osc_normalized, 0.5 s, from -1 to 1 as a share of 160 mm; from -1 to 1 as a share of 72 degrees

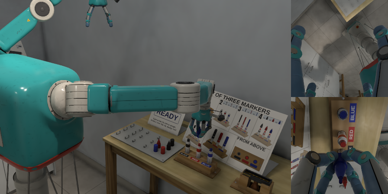R 517 -483 155, -1 0 -100, -63 78 0, 14, tips 0 -12 123, 14 0 123, 0 15 123, -14 0 123. L 476 51 578, 0 0 -100, 0 -100 0, 126, tips 0 73 123, 73 0 123, 0 -73 123, -73 0 123. Base. Camera -488 -851 751, 77 51 -38, 56 -83 3

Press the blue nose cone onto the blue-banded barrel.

[-0.087, -0.355, -0.089, 0.000, 0.000, 0.000, 1.00, 0.000, 0.000, 0.000, 0.000, 0.000, 0.000, 0.000, 0.000, 0.000, 0.000, 0.000, 0.000, 0.000, 0.000, 0.000, 0.000, 0.000, 0.000, -1.00, 0.000, 0.000, 0.000, 0.000, 0.000, 0.000, 0.000, 0.000, 0.000, 0.000, 0.000, 0.000, 0.000, 0.000, 0.000]
